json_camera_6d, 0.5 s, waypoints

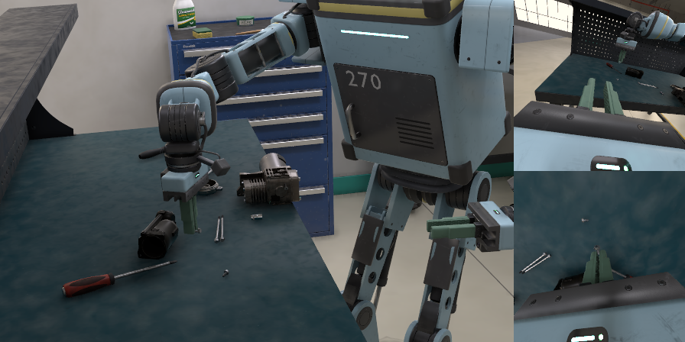R -128 107 1429, 6 94 34, -31 34 -89, 3. L 314 102 1297, -100 6 -3, -5 -33 94, 18. Base. Camera 697, -5 -94 -34
{"right": {"position": [-0.128, 0.107, 1.429], "rotation": [0.947, 0.051, -0.316, -0.314, 0.338, -0.887], "gripper": 0.003}, "left": {"position": [0.314, 0.102, 1.297], "rotation": [-0.049, -0.942, -0.331, -0.053, -0.328, 0.943], "gripper": 0.018}, "base": [0.000, 0.000, 0.000]}

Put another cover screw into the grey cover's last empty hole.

{"right": {"position": [-0.129, 0.106, 1.431], "rotation": [0.945, 0.046, -0.324, -0.320, 0.339, -0.884], "gripper": 0.000}, "left": {"position": [0.314, 0.100, 1.299], "rotation": [-0.047, -0.944, -0.328, -0.055, -0.325, 0.944], "gripper": 0.018}, "base": [-0.050, -0.051, -0.143]}
